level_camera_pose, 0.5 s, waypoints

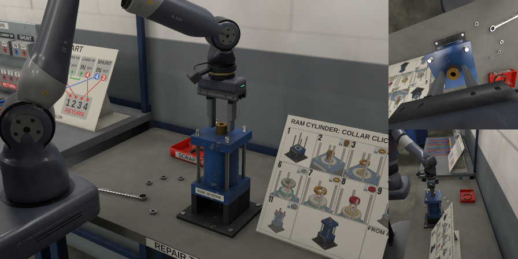R 61 411 1091, 0 100 0, -82 0 57, 43. Base. Camera 665, -1 36 93, 100 2 0
R515603523500600500418500557043 B500500500

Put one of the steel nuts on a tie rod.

R507594523500600500417500556028
